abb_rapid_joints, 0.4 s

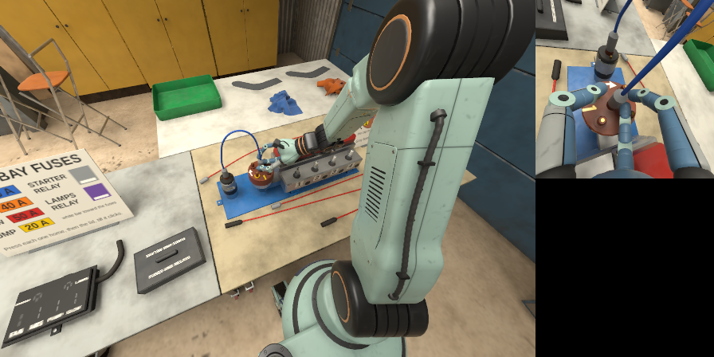R joints 19 23 125 81 59 -53, 460 55 186, 38 75 -55, 87 -49 -7, 27, tips 0 -37 147, 12 7 147, -11 8 148. Torso joints 305. Base. Head -20 55. Camera 38 185 697, 54 -20 -82, -34 -94 0
MoveAbsJ [19.4,23.0,124.7,80.6,59.1,-53.4], vmax, fine, tool0;
g_MoveTo 26.7;
Set_thumb [0.0,-36.6,147.0];
Set_index [11.9,6.9,146.6];
Set_middle [-11.5,7.5,147.7];
Set_torso [305.2];
Set_base [0.0,0.0,0.0];
Set_head [-20.0,54.9];

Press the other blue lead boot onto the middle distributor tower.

MoveAbsJ [23.3,19.5,124.8,76.7,60.0,-44.4], vmax, fine, tool0;
g_MoveTo 25.5;
Set_thumb [0.0,-37.0,147.1];
Set_index [12.5,6.8,147.1];
Set_middle [-12.2,5.7,146.6];
Set_base [-0.2,-0.1,0.0];
